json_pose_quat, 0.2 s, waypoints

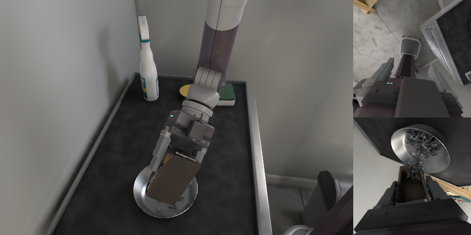R 481 -358 110, 74 35 -58, -67 52 -54, 71. L 287 -9 295, 0 0 -100, 0 -100 0, 94. Camera 640 -110 536, -42 -60 -68, -81 58 -1
{"right": {"position": [0.481, -0.358, 0.110], "rotation": [0.454, -0.488, 0.743, -0.063], "gripper": 0.071}, "left": {"position": [0.287, -0.009, 0.295], "rotation": [0.001, -1.000, 0.000, 0.001], "gripper": 0.094}}

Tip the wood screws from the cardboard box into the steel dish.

{"right": {"position": [0.481, -0.363, 0.112], "rotation": [0.479, -0.459, 0.748, -0.033], "gripper": 0.068}, "left": {"position": [0.287, -0.008, 0.295], "rotation": [0.001, -1.000, 0.000, 0.000]}}
